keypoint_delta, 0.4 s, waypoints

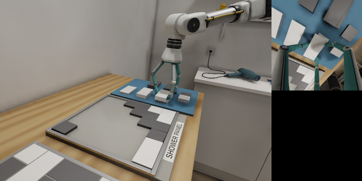R 158 263 679, -1 100 1, 91 1 -40, 66, tips 0 -40 200, 34 20 199, -34 20 200. Base. Camera 303, 3 36 93, 100 -8 0

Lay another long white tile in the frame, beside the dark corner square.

R496495497517499492481499508t500508499i495493498m505493499 B500500500
